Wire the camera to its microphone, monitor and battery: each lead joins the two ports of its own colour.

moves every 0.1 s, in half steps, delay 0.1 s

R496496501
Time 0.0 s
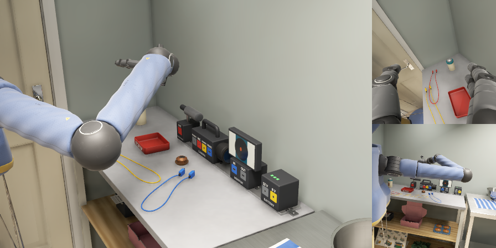C522 R454627695460532586587544524152t500408677i515590678m485590678e439622521

hold
hold
R497498501
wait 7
Re493494495
Re494486494
R496498501e494478494
R496500501e494476494
Re492470493
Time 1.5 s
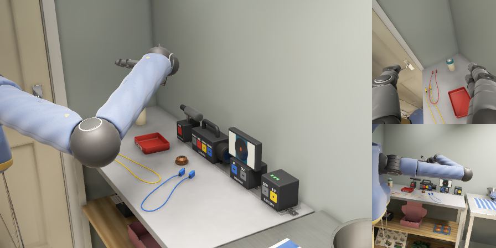C522 R454627695460532586587544524152t500408677i515590678m485590678e439619520

Re494466492
Re494468494
Re494468494
Re493468495
Re493464495
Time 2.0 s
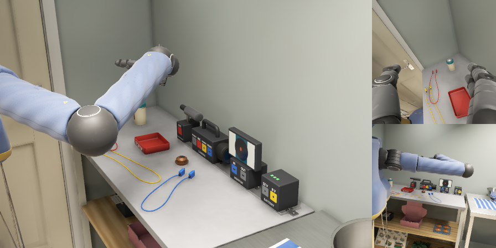C522 R454627695460532586587544524152t500408677i515590678m485590678e438610519

Re493458495
Re495458496
Re497462497
Re497468497
R498496499e497476497
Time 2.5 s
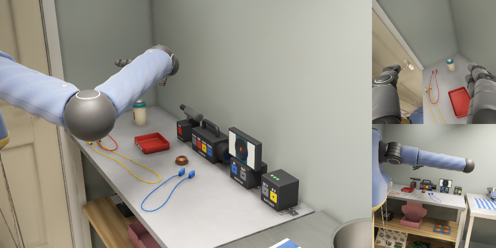C522 R454627695460532586587544524152t500408677i515590678m485590678e438601519

Re497482497
R496494501
hold
R496496501
hold
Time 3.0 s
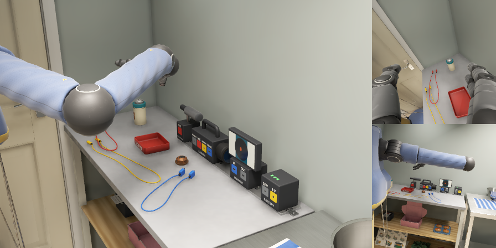C522 R454627695460532586587544524152t500408677i515590678m485590678e438599519

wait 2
R485508512491502501500t500506500i500494500m500494500
R474518525480506502500t500512500i500488500m500488500
R469524536465510498500
R469524536451514496500t500510499i500490499m500490499
R467520535442518490500t500507499i500489499m500489499
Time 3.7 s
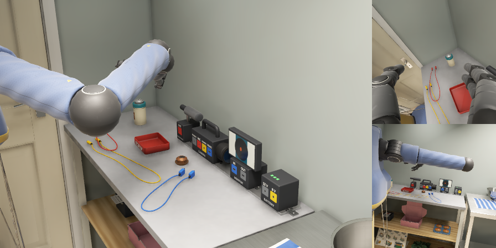C522 R450632700464546581587547511136t500420677i515579679m485579679e445602528

R470518532441520488500t500506500i500489500m500489500
R471514528441520486500t500506500i500488500m500488500
R474514525446520485500t500507500i500487500m500487500
R478512522452520485500t500508500i500488500m500488500
R481510517463518489500t500508500i500488500m500488500e546472611
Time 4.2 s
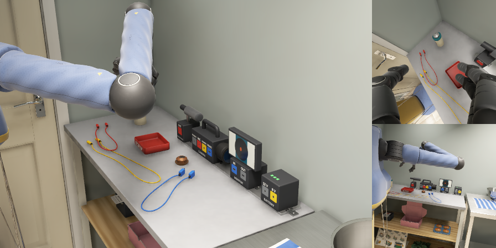C522 R445638706483582555590535474108t500430677i515561678m485561678e464600562

R485506514474514491500t500508500i500488500m500488500e530458578
R485504512477512492500t500509500i500488496m500488496e519442560
R485504512479512493500t500509500i500488491m500488491e520428553
R485506514481512493500t500510500i500487484m500487484e512420551
R485512514479514493500t500510500i500488486m500488486e510416556
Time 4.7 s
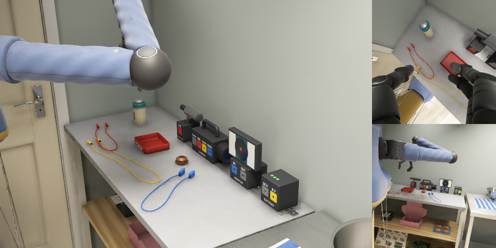C522 R442642710496593535587521455073t500444677i515540669m485540669e470585579

R483506517478520490500t500511496i500489491m500489491e508398568
R478514520476524490500t500512489i500490496m500490496e505396584
R478514522476526490500t500512485i500491499m500491499e499398593
R473522529481536493500t500512486e493406599
R466534537488552498500t500510491i500495500m500495500e487410599
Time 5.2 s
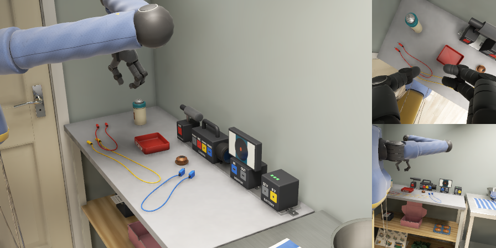C522 R438646714507598518577506437042t500461665i515526660m485526660e471558603

R460540541497562501500t500508496i500496500m500496500e481414586
R460540541507564505500t500506499e476422568
R461538539513562506500t500505500e475432555
R461538539514564507500t500507500e484462552
R461540539514564507500t500504499i500498499m500498499e499508551
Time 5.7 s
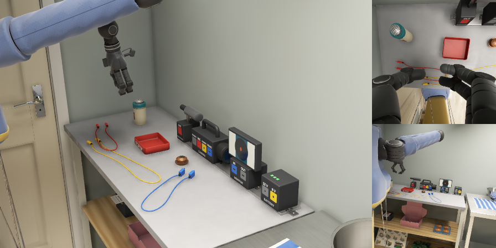C522 R429657724513598514533509406026t500472658i515521660m485521660e465538624

R461540539516562510500t500501500i500499500m500499500e505530546
R460540541516562510500t500502499i500498499m500498499
R460540541518562510500t500507498i500494498m500494498
R458542541519562511500t500502500i500501500m500501500
R458542541519562511500t500500501i500502501m500502501
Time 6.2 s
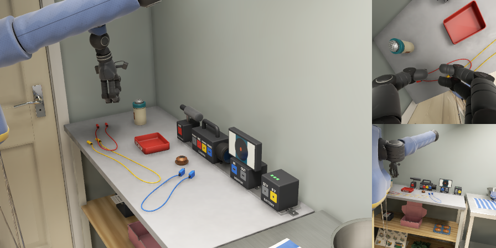C522 R419669736514597521471525408015t500480657i515517659m485517659e466547638

R458542541517560517500e505550540
R460542543516558522500e510554525
R461544544510556527500e507558528
R461546546499554527500
R458546549486552527500
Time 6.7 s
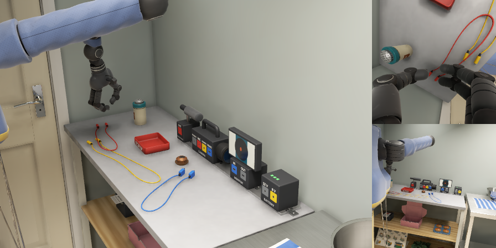C522 R410680747509596525428523435021t500478658i515521660m485521660e467560651

R457546551475550523500
R459550549469544515500
R461554546472536507500
R471552530482524502500e469534578
R485542514492510499500
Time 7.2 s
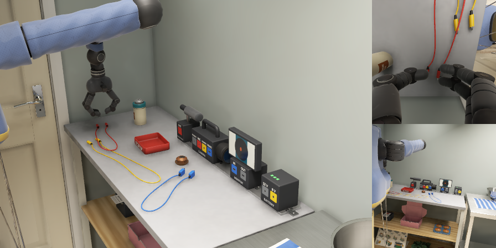C522 R400694759500600502406500467021t500477658i515521660m485521660e458570677

R495526502
R498510499
hold
hold
hold
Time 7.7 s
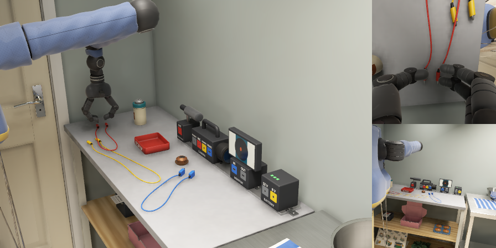C522 R400699759500600500405500469021t500477658i515521660m485521660e457572679

hold
hold
R496494501
hold
hold
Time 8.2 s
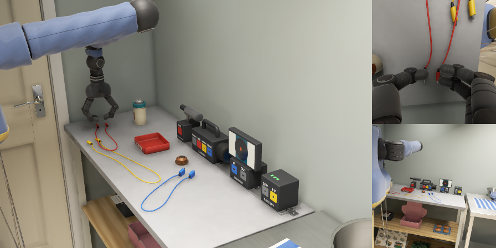C522 R399698760500600500405500468021t500477658i515521660m485521660e457572679

hold
R484508503502500494500
R472520507504500489500
R465526509505500485500
R467526510505500487500
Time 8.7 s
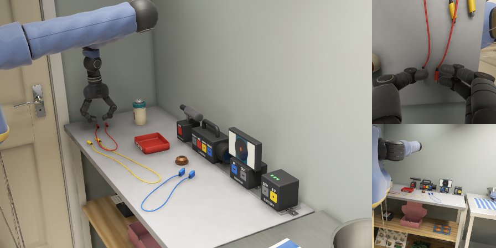C522 R396701761505600502405505469021t500477658i515521660m485521660e454573685

R479526505503500491500
R491528501
R492522497
R487512495
R482502496
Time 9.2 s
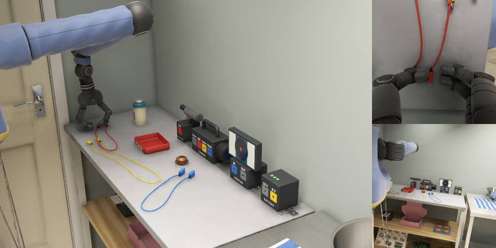C522 R393708761510599503406511469021t500477658i515521660m485521660e452577690

R480500495
R482498496
R483498494
R483500494
R485500495499500502500
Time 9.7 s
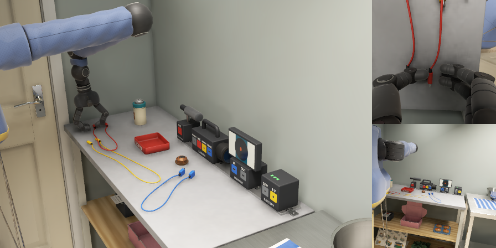C522 R389708760510599504406511469021t500477658i515521660m485521660e451578691

R498496495496500511500
R510492495493500519500e530506455
R512494496496500518500
hold
hold
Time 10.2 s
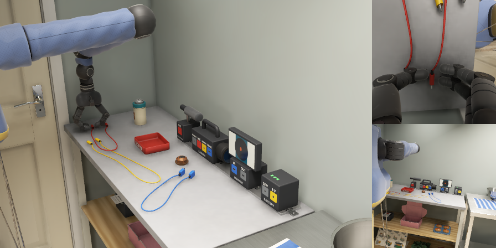C522 R389708759500600501405500469021t500477658i515521660m485521660e455580685

R495496502
R497496501499502497500
R499498502499506497500
R501500504499508497500
R501504504498506499500
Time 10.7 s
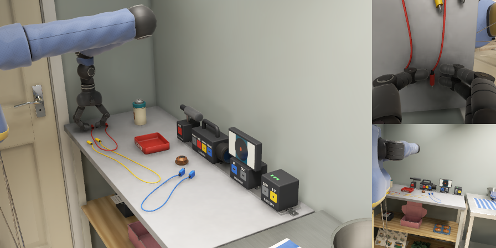C522 R389708759500600500404500471021t500477658i515521660m485521660e454580686

R499506502
R497506501
R497504501
hold
hold
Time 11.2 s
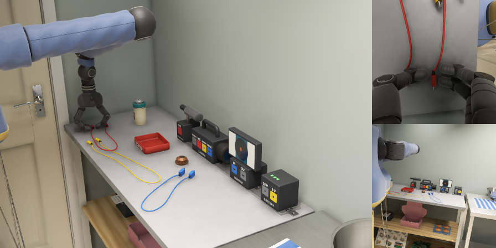C522 R390710760500600499404500473021t500477658i515521660m485521660e454581687

Rt500505500i500496500m500496500
Ri500495500m500495500
Rt500505500i500495500m500495500
Rt500504500i500495500m500495500
Ri500495500m500495500
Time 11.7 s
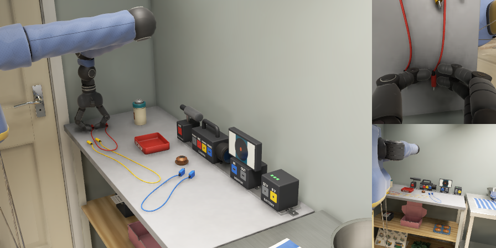C522 R390710760500600499404500473010t500483658i515516660m485516660e454581686

Rt500503500i500495500m500495500
Rt500499500i500495500m500499500
R498498499i500495500
Ri500494500
Ri500494500
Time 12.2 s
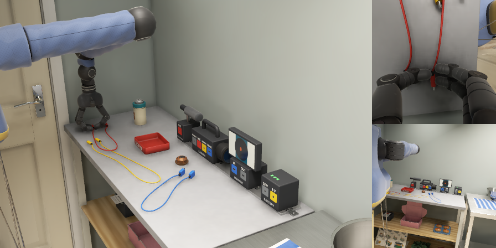C522 R390710759500600499404500473006t500483659i515509661m485513660e454581686

Ri500494499
Rt500502499i500498498m500498499
Rt500505498i500498497m500496498
Ri500498498
hold
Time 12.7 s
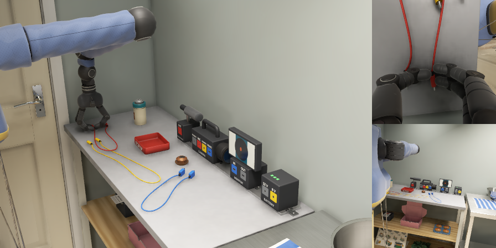C522 R390710759500600499404500473004t500484658i515507660m485512660e454581686

hold
R498480499
R501460496501502498500
R513438488508510496500
R525426477515518495500
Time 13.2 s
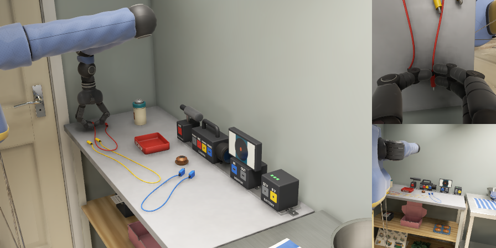C522 R392701758502600503403503477003t500484658i515507660m485512660e456576683

R542422466526526492500e544454405
R551426456536534489500e548460386
R560436449536540489500e546472380
R568446445530546493500e538480384
R577460444516550501500e532486388
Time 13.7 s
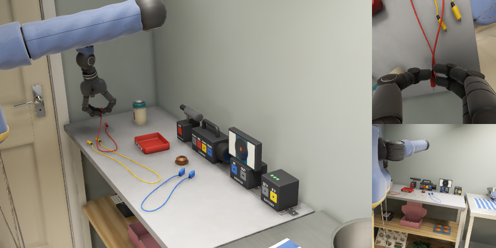C522 R406685747514596526401512509003t500484658i515507660m485512660e466566656

R581474444506552508500e529496393
R584486442503554510500e525502398
R584494440504554508500e519504403
R583498438506554506500e515508402
R583498438509554505500
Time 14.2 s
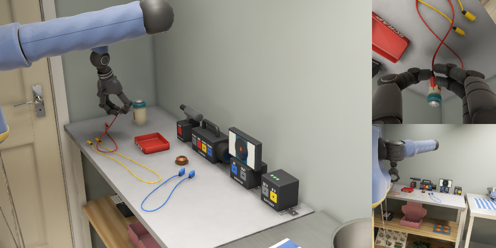C522 R428682732519595524416503555003t500484658i515507660m485512660e472566630

R582498440509554505500
R584498440504552508500
R584502442495550515500e502504420
R586508443485546524500
R582524448477542530500e499494466
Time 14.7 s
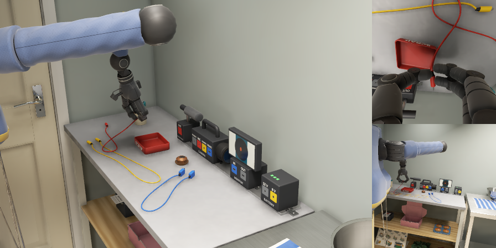C522 R451683715516598515450496586003t500484658i515507660m485512660e473568608

R575538454476536532500e498492493
R567550471481526523500e502506507
R560554485490518511500e504528512
R543546498e504530512
R527530507498502499500
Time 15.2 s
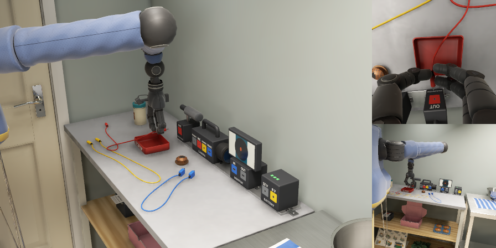C522 R468696708500600500470500595003t500484658i515507660m485512660e473571608

R512512508
R502502505501500498500
hold
hold
hold
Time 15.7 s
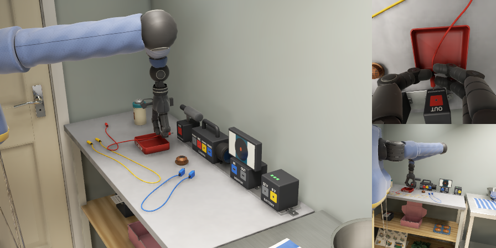C522 R470698709500600500470500595003t500484658i515507660m485512660e474572610

R501496503500498500500
R504496506500494500500
R506496506500492500500
R508496507501494498500
R509496505501496498500
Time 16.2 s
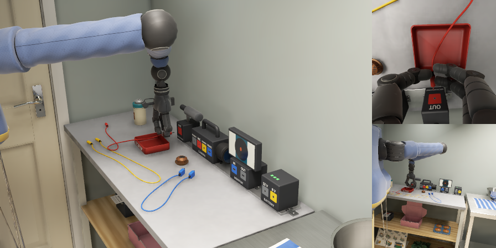C522 R472698710500600500466500594003t500484658i515507660m485512660e474572611

R509496505500496500500
R507498505500496500500
R506498506
R506498506
R508496507
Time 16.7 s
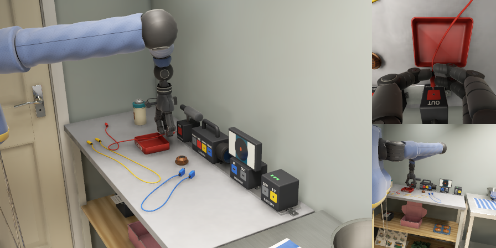C522 R474698711500600500464500593003t500484658i515507660m485512660e474572612

R508496507500498500500
R506496506
R505496504
R505496504
R507496505
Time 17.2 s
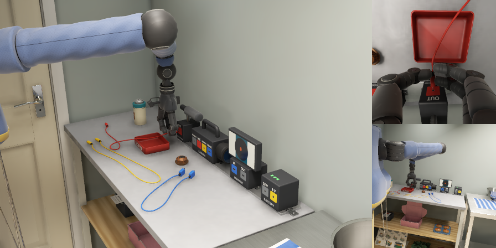C522 R477698713500600500463500593003t500484658i515507660m485512660e474572613

R506498506
R504498506
R506496506
R508496507t500504498i500497498m500497499
R510498508i500496498e500498506
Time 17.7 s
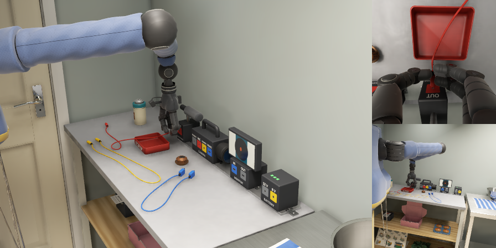C522 R478698714500600500463500593002t500484658i515507660m485511659e474572614

R511498506t500505498
R496496501i500495498m500496499
R494496498t500506497
Rt500507496i500495497m500495498
Rt500508496i500494497m500495498
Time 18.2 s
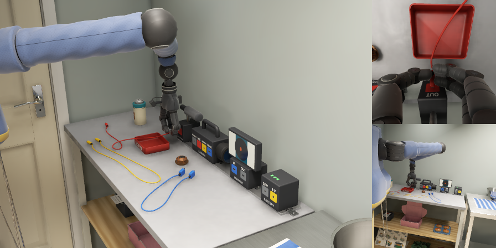C522 R479698714500600500463500593001t500485659i515506660m485511659e474571614

Rm500494498
hold
Rt500507496i500495497m500495498
R502498501501496498500t500505498i500497498m500497499
R506498500503492497500
R508498503503492499500t500506497i500496498m500496498
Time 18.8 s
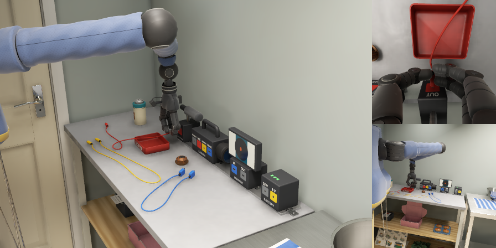C522 R479698714501600500461500592001t500485659i515505660m485511660e474571613

R511498506i500495497m500495498
R512498508t500507496
R513498511t500508495i500494496m500494497
R515496512t500509495i500494496m500493497
R516498510
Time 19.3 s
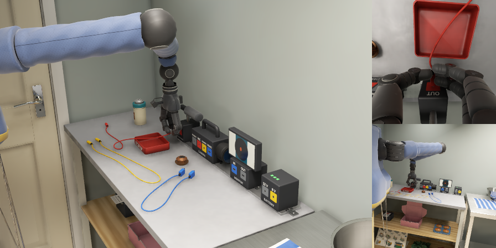C522 R480698714501600501459499591001t500485659i515505660m485511660e474572614

R516496510
R497498501
R496498501
hold
hold
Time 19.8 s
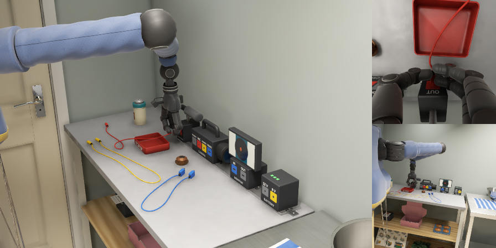C522 R480698714501600501459499591001t500485659i515505660m485511660e474572613

hold
hold
R497498501
R496498501
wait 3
R494498498t500508496i500495497m500494497
Rt500503497i500502498m500499498
Rt500497499i500510499m500505499
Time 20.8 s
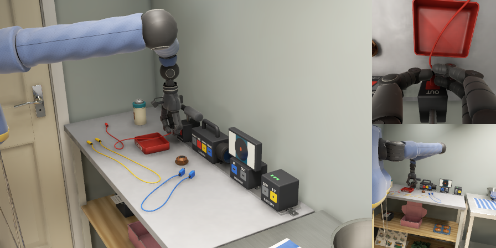C522 R480698714501600501459499591001t500485659i515506660m485511660e474572613

Rt500495500i500512500m500507500
Ri500511501m500507501
R497496501i500506501m500504501
Ri500502500
hold
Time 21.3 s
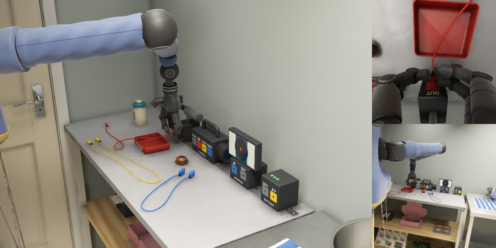C522 R480698714501600501459499591016t500480659i515518660m485518660e474572613

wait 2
R492478497t500497500i500503500m500503500
R488458492501500498500
R487444470502496494500t500498500
R489448445504490489500
R497466416509484474500e489482392
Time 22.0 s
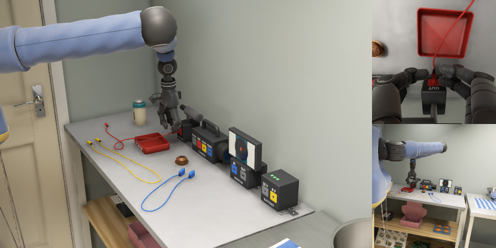C522 R478689708505600503456500590021t500478659i515521660m485521660e473567604

R506486398514478460500e482498363
R506498392514472454500e475516345
R507500390509468455500e469532347
R508500391499468466500e464530365
R513500390485468482500e462518383
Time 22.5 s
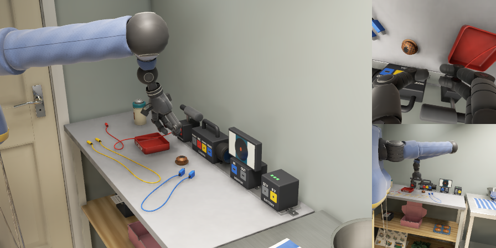C522 R481687684536592516438510578021t500478659i515521660m485521660e466570568

R517500391473468503500e466508410
R518500394466470520500e474500440
R519502397462472529500e483496462
R518508398465474532500e489498477
R515520414474482525500
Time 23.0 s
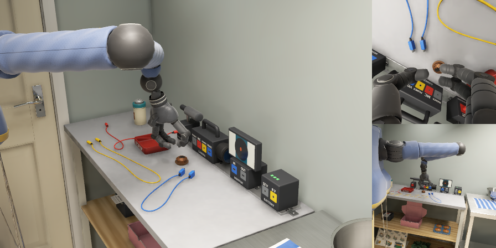C522 R485689655523597502418518554021t500478659i515521660m485521660e459570552

R510534434484488516500
R503540461491494507500
R499534485
R498518499
hold
